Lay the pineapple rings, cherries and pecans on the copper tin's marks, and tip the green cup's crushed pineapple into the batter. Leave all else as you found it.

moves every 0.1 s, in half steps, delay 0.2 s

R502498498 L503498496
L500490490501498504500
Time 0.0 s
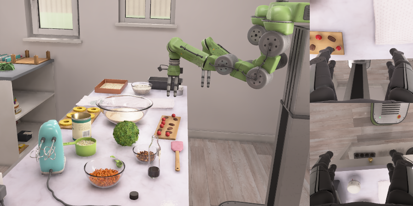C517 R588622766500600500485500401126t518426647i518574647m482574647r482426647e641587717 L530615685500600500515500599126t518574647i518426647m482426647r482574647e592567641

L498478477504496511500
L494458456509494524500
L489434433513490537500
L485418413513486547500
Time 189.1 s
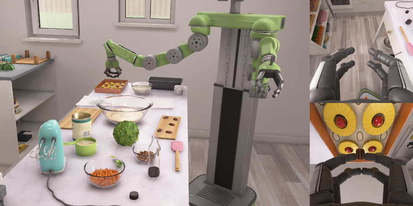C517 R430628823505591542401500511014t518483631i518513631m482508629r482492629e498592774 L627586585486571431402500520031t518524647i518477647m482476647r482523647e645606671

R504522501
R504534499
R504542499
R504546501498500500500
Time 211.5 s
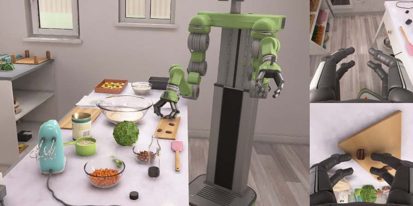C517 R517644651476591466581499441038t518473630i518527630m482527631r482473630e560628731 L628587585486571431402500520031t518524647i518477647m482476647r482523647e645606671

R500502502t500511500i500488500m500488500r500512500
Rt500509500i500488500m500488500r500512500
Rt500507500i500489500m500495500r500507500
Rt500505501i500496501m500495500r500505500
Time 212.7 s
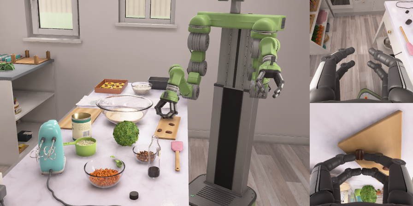C517 R517644651476591466581500441014t518482630i518512630m482507628r482493628e560628731 L628587585486571431402500520031t518524647i518477647m482476647r482523647e645606671

Rt500505499i500492497m500496499r500504499
R500498502
R500492502
R499474504
R499452506500502502500t500504498i500494496m500499499r500501499
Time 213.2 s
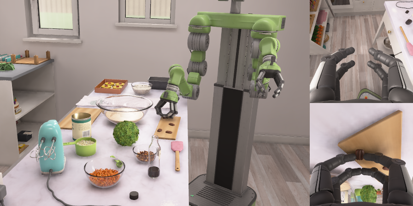C517 R517644651476591466581500441013t518482630i518512631m482506629r482494629e560628731 L628587585486571431402500520031t518524647i518477647m482476647r482523647e645606671

R493428513500506502500t500503499i500495497m500499500r500499500
R487412526498512500500r500501500
R472414548496524499500m500499500r500501500
R459428571496534499500i500495497
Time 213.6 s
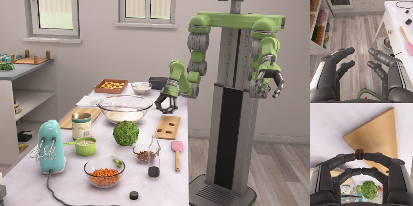C517 R516632653474590466579500439013t518483631i518512631m482506629r482493629e558623728 L628587585486571431402500520031t518524647i518477647m482476647r482523647e645606671

R445454593494546501500t500503499i500497499m500499499r500501499
R436480608494556501500t500504501i500503502m500504501r500497501
R430498617494562501500
R430506619494564501500
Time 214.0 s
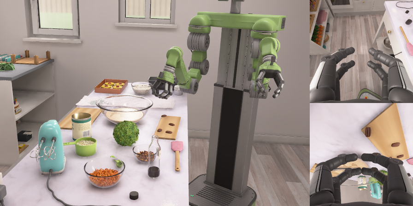C517 R507619669465589470560497420004t518486629i518507628m482507629r482493629e558619734 L628587585486571431402500520031t518524647i518477647m482476647r482523647e645606671

R430510619495566503500
R430510617496568501500
R430510619496570501500
R428510618498568502500
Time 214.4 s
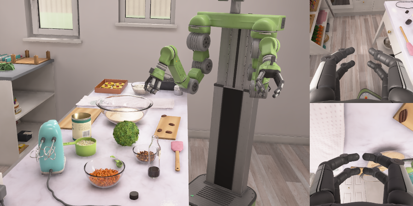C517 R492620694454588485518492402005t518489631i518510630m482510630r482490630e558622740 L628587585486571431402500520031t518524647i518477647m482476647r482523647e645606671

R428508618498568502500
R428508618498568500500
R427508620498568500500
R427510620498566498500
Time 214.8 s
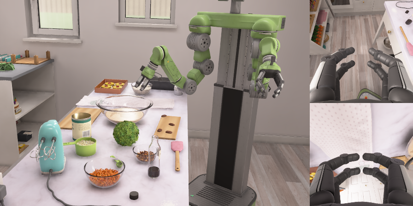C517 R477622718452588505470489405005t518489631i518510630m482510630r482490630e553622742 L628587585486571431402500520031t518524647i518477647m482476647r482523647e645606671

R428508618498564498500
R426508618501562496500
R425508620501560496500
R425508620501558496500
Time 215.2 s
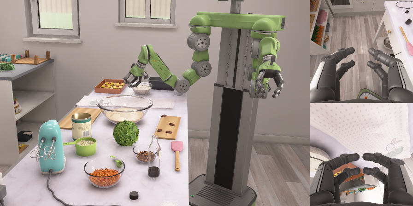C517 R462624743461589524430488429005t518489631i518510630m482510630r482490630e539619744 L628587585486571431402500520031t518524647i518477647m482476647r482523647e645606671

R427506620501556496500
R428506618501554494500
R427508620501554494500
R428508618501552494500
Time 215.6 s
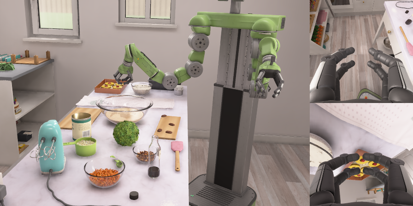C517 R447626769478591536407492464005t518489631i518510630m482510630r482490630e521613750 L627587585486571431402500520031t518524647i518477647m482476647r482523647e645606671

R433508611501546494500
R439506600501540494500
R457504575503528496500
R474500548502518498500
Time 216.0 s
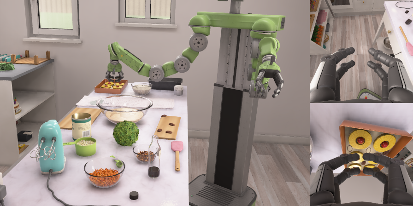C517 R433629793499591541400499499005t518489631i518510630m482510630r482490630e502600760 L627586585486571431402500520031t518524647i518477647m482476647r482523647e645606671

R490500520
hold
hold
R502498500500500502500
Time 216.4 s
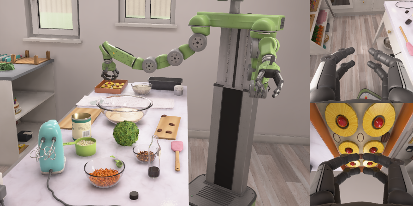C517 R428629801506591542401501511005t518489631i518510630m482510630r482490630e497594763 L627586585486571431402500520031t518524647i518477647m482476647r482523647e645606671

hold
hold
hold
R504498501
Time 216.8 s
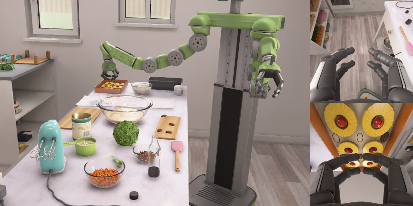C517 R427629801505591542401500511005t518489631i518510630m482510630r482490630e498594763 L627586585486571431402501520031t518524647i518477647m482476647r482523647e645606671

hold
R506496499
hold
hold
R502498500
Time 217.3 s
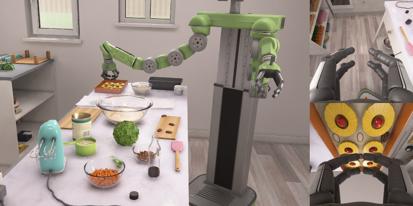C517 R428629801505591542401500511005t518489631i518510630m482510630r482490630e498595763 L627586585486571431402500520031t518524647i518477647m482476647r482523647e645606671

hold
R507496493500498500500t500495500i500506500m500506500r500494500
R516494479502492502500t500489500i500511500m500511500r500488500
R531492457501484506500m500511500
R548490432500474508500i500507500
R561486410502464509500
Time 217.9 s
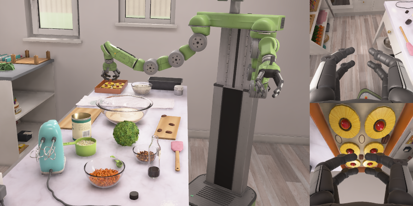C517 R430629797500591542400498505023t518480631i518519630m482519630r482481630e502600761 L627586585486571431402501520031t518524647i518477647m482476647r482523647e645606671

R570486396502458509500
R575488388502454509500
R575488387502452509500
R575490388502450509500
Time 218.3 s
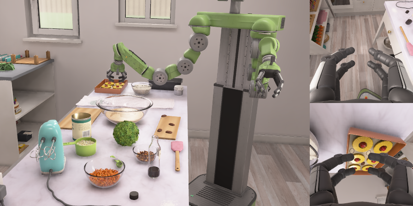C517 R443626776481589541404491475028t518478631i518522630m482522631r482478631e518614751 L627587585486571431402501520031t518524647i518477647m482476647r482523647e645606671

R575490388503448507500
R575492388503448505500
R573494390503446505500
R573498388503444505500
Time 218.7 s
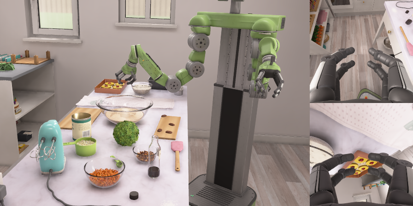C517 R458623752461586533420486442028t518478631i518522630m482522631r482478631e537622744 L627586585486571431402501520031t518524647i518477647m482476647r482523647e645606671

R573498388503442505500
R571500390504442503500
R571500390504440501500
R571502390504438501500
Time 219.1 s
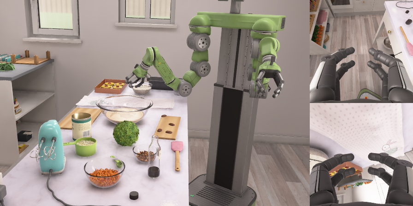C517 R472623728447583516451486414028t518478631i518522630m482522631r482478631e552627742 L628587585486571431402500520031t518524647i518477647m482476647r482523647e645606671

R571502390504438501500
R571500390504438501500
R571500390506436499500
R571500390506436499500
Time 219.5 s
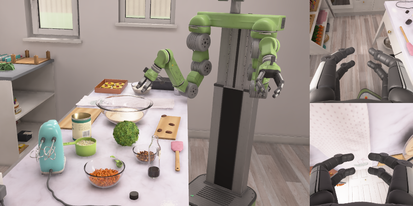C517 R486623704444583496492489401028t518478631i518522630m482522631r482478631e559629741 L628587585486571431402500520031t518524647i518477647m482476647r482523647e645606671

R571500388506436499500
R569502387506438499500
R569504389508440500500
R565512397506446499500
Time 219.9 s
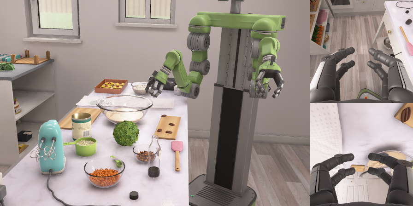C517 R501623680450583476536495407028t518478631i518522630m482522631r482478631e560628737 L628587585486571431402500520031t518524647i518477647m482476647r482523647e645606671

R557522409506452499500
R544526431504464501500
R529526457502476500500
R514520478500486500500
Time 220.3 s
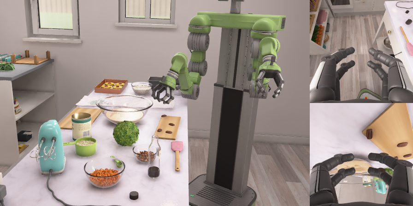C517 R512627661459585466565501424028t518478631i518522630m482522631r482478631e561629731 L628587585486571431402500520031t518524647i518477647m482476647r482523647e645606671

R505508493
hold
hold
hold
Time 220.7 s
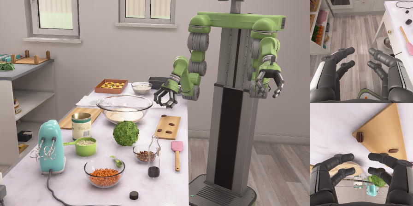C517 R514630657461585464569501428028t518478631i518522630m482522631r482478631e561630731 L628587585486571431402500520031t518524647i518477647m482476647r482523647e645606671

hold
hold
R499500504
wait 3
R500510502
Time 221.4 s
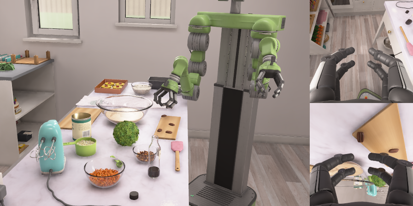C517 R514630658461585464569501428028t518478631i518522630m482522631r482478631e561630731 L628587585486571431402500520031t518524647i518477647m482476647r482523647e645606671

R500522502498500500500
R501538504
R503548505
R501548504
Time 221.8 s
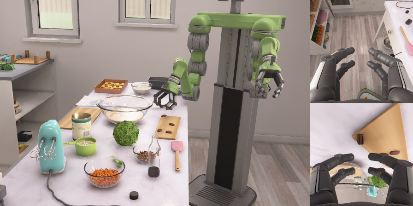C517 R514634658462585463569500428028t518478631i518522630m482522631r482478631e562632734 L628587585486571431402500520031t518524647i518477647m482476647r482523647e645606671

R501540504
R502526502
R502514502
hold
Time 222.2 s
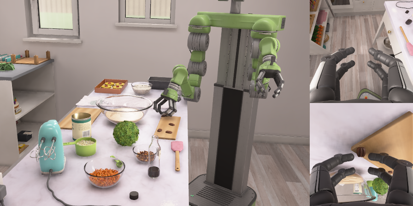C517 R514643658462585463569500428028t518478631i518522630m482522631r482478631e564634739 L628587585486571431402500520031t518524647i518477647m482476647r482523647e645606671

hold
R500504502t500504500i500498501m500497500r500503500
R500502502t500510500i500492500m500492500r500508500
Rt500503501i500497501m500496500r500503500
R500502502500502500500t500501499i500497499m500497498r500503498
